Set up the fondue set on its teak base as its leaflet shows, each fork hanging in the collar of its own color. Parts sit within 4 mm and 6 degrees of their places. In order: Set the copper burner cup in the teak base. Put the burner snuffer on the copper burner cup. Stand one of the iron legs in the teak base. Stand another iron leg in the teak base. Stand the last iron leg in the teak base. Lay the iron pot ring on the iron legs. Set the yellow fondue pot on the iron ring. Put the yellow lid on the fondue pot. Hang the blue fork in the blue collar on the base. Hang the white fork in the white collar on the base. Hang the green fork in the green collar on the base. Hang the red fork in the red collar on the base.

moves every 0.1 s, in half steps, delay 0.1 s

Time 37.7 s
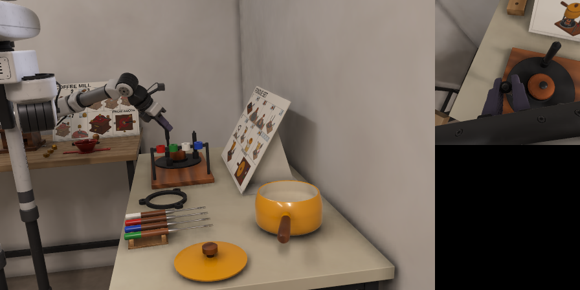C515 R449580621550577538561499421015e335559621

hold
R500510500501500501500
R500522500
R500526500
R500524500
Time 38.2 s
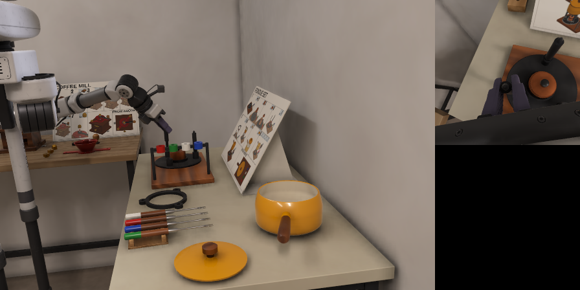C515 R449582621550578539561500421015e335560621

R500520500
R500520500
R500520500
R500520500
R500512500
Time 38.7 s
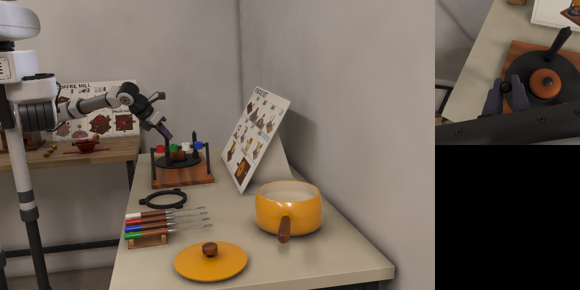C515 R449589621550578539561500421015e334564620

hold
hold
R500502500500500500515
hold
hold
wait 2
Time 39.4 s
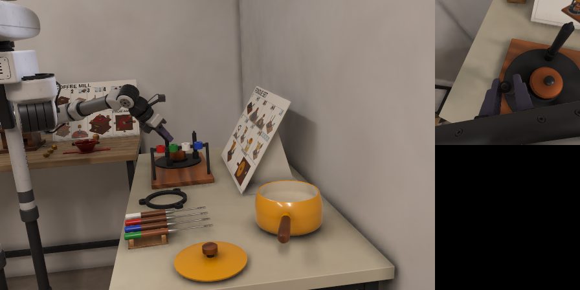C515 R449590621550578539561500421027e334564620

hold
R493488495
R484468488
R489452488500502500506
R510450496501508499500
